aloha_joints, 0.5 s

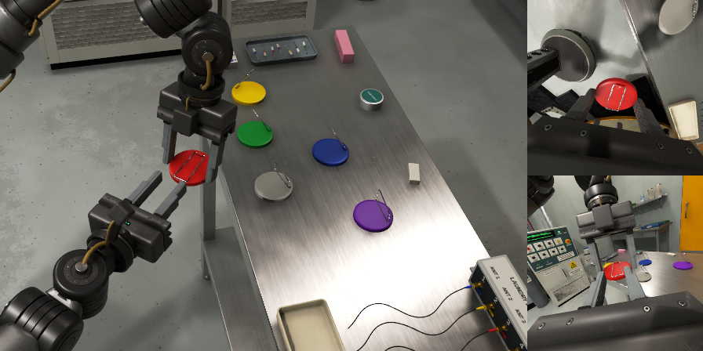R joints 80 0 -83 90 -7 2 -100, 473 284 150, -4 100 0, 100 4 0, 33. L joints -34 133 47 106 -70 43 58, 471 347 139, 0 -24 -97, 100 4 0, 68. Torso joints 555. Camera 922 -295 948, -31 61 -73, 87 50 5
[-0.586, 2.314, 0.822, 1.853, -1.216, 0.749, 1.006, 0.62, 1.400, 0.007, -1.452, 1.574, -0.128, 0.040, -1.745, 0.30, 0.555]

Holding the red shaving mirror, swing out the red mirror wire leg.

[-0.584, 2.313, 0.823, 1.855, -1.217, 0.750, 1.006, 0.53, 1.386, -0.069, -1.465, 1.490, -0.114, 0.038, -1.767, 0.30, 0.555]
